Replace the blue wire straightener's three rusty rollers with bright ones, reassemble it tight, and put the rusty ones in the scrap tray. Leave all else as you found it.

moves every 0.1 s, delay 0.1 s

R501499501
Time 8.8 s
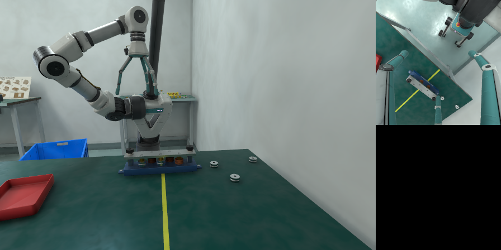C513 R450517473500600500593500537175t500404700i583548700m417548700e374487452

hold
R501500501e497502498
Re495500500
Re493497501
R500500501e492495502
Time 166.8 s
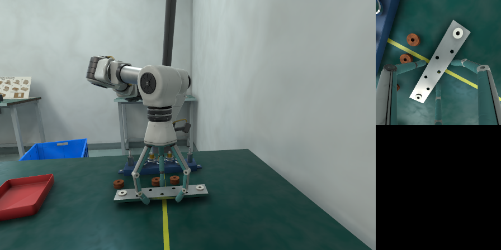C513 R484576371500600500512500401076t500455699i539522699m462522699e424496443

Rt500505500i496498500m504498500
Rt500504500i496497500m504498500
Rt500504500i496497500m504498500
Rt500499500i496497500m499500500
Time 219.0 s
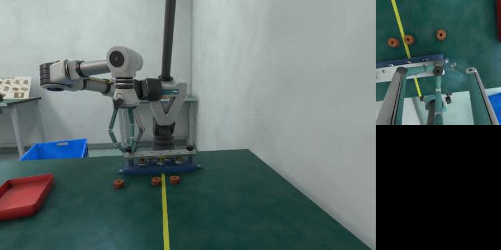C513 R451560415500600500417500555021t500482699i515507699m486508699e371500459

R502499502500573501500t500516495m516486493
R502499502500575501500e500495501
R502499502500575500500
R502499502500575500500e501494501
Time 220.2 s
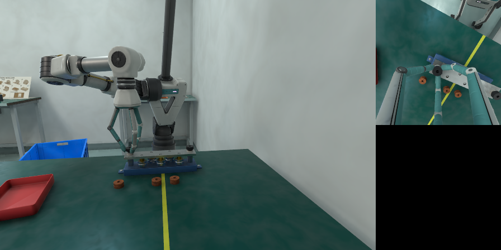C513 R452561415500600500600500493021t500481699i513507698m485507699e372494460

R501499501500575500500
R500499501500575500500
R500499501500575500500
R500499501500576500500t500517494i485488493m518486492
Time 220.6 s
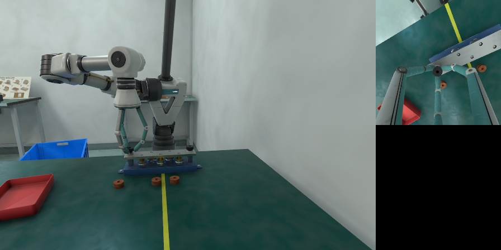C513 R452561415500600500557500418021t500482699i513508699m485508699e372492461

R500499501500576500500e502488504
R500499501500575500500
R500499502499575500500e501486505
R500499502499575500500
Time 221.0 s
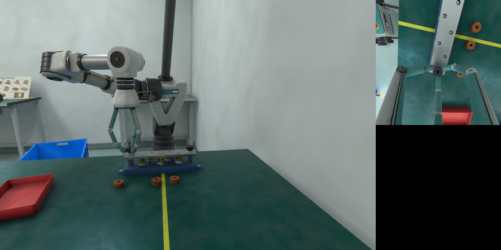C513 R451561414500600500471500404021t500482698i514508699m485508699e372489462

R500499502499576500500e500493503
R500499502500576500500t500516495i483487493
R500499502500567500500t500512496i487490495m513488494e500493503
R501499502500526500500t500504499i496497499m504496499
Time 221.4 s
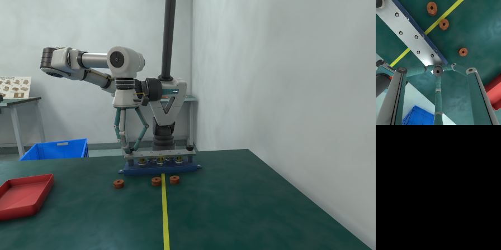C513 R451561415500600500407500463021t500482698i514508699m486508699e372486463

R501498502500478500500t500499500i500501500m499500500
R502498502500443500500t500499500i501501500m498501500e500507497
R501498502500429500500t500498500m498501500
R501497502500426500500t500498500i502499500m498501500
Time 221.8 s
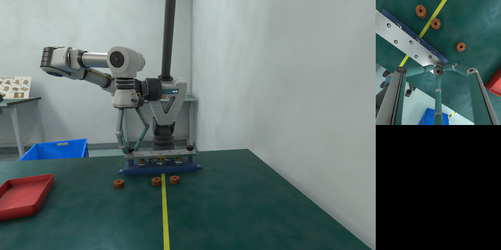C513 R451561415500600500407500462025t500481698i515511699m484509699e373486463

R501497501500425499500t500497500i502500499m498501500e498510497
R501497501500425499500t500499500
R501497501500425500500t500501500
R501498502500425500500t500501500i502501500m498502500e500508497
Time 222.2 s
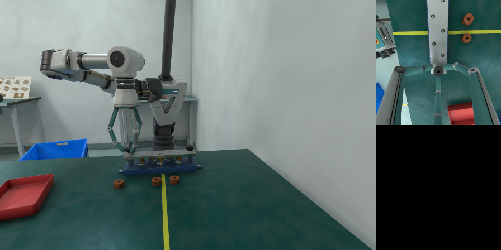C513 R451560415500600500471500404030t500478698i518511699m482510699e372489462

R501498501500424500500t500499501i502501501
R500498501500424500500t500498501
R500498501500425500500t500498501e500508497
R500499501500425500500
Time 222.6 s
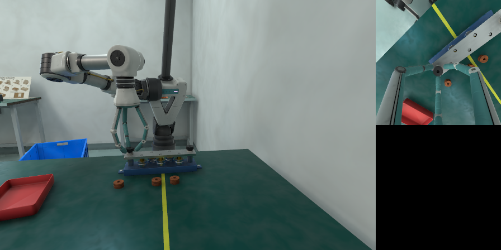C513 R451560415500600500557500418033t500478699i520512699m480512699e372491461

R501499501500425500500t500499500e499506498
R501499502500425500500i501500500
R501499501500425500500
R500499501500425500500e501508497
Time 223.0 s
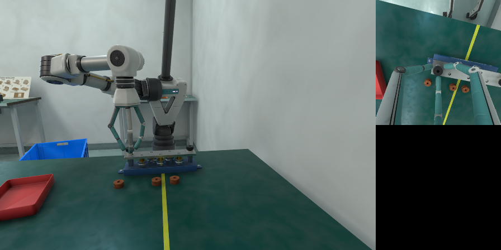C513 R451560415500600500600500493034t500476700i520512700m480512699e371494461

R500498501500425500500
R500498502500425500500e500506498
R501498502500424500500
R501499501500424500500e500506498
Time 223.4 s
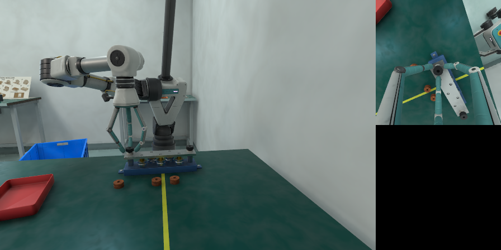C513 R451560415500600500568500573035t500476699i521512700m480512699e371496460

R501499501500425500500
R501498501500425500500e499505499
R501499502500425500500t500503500i497499500m502499500
R500498501500425499500t500505500i495498500m504497500
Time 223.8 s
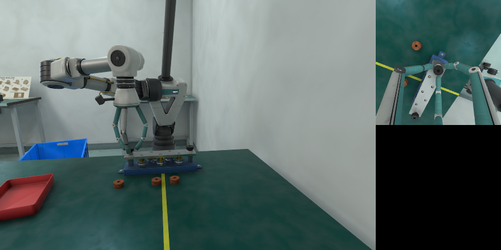C513 R451560415500600500485500599035t500476699i521512700m480512699e372498459

R500499502500429500500t500505500e499507499
R500499501500449500500t500505500i496497500m504497500
Rt500505500i496497500m504498500
Rt500500499i500499500m505498500
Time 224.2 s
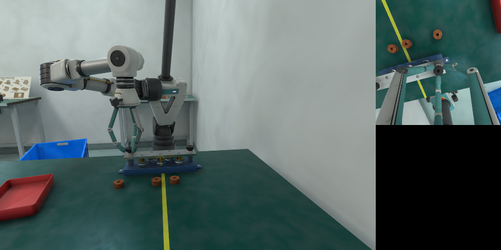C513 R451560415500600500418500557025t500481700i516510700m483509699e371500459

Rt500504498i495496498m505498498
Rt500511496i487491495m512493495
Rt500513496i484490494m514492494
R501498501499513500500i485490494
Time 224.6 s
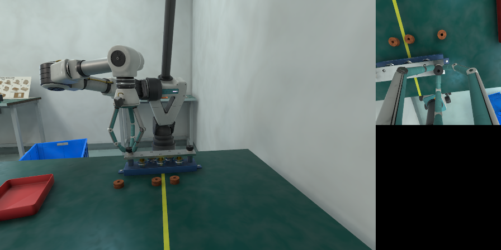C513 R451560415500600500413499550022t500483699i515510700m485508699e372500459

R501498501499537500500
R501498501499559500500e499498501
R501498501500570500500i486490494m513491495
R501498501500574500500e499494502
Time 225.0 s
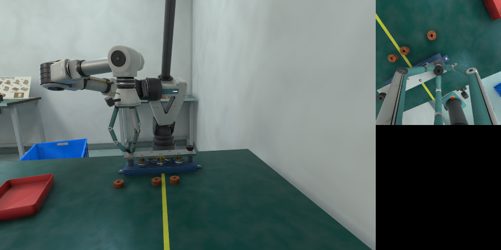C513 R451560415500600500444500583021t500483699i515510699m486509699e371500459

R500498501500575500500
R500498501499575500500e499495502
R500498502500575500500
R501498502500575500500e499494502
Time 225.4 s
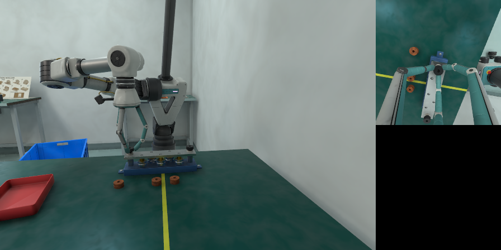C513 R451560415500600500518500598021t500483699i515509699m486509699e371497460

R500498502500576500500
R501498502500576501500t500513496i485490494m513490494e501493501
R501498502500575500500
R501498502500575500500t500514496i483489493m516489493e501494501
